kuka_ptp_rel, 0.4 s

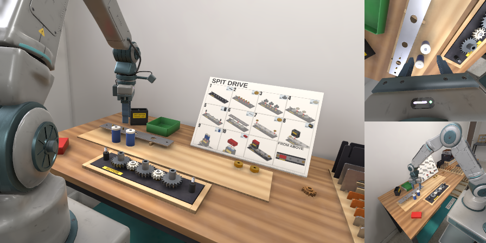R joints -32 29 -15 104 9 48 70, 527 175 967, 1 0 -100, -84 -54 0, 60. Torso joints 533. Base. Camera -69 -311 1220, 87 38 -32, 43 -90 9

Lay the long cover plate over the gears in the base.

PTP_REL {A1 -1.01, A2 5.59, A3 -3.39, A4 -8.70, A5 3.32, A6 4.26, A7 13.47}
GRIP(65.9)
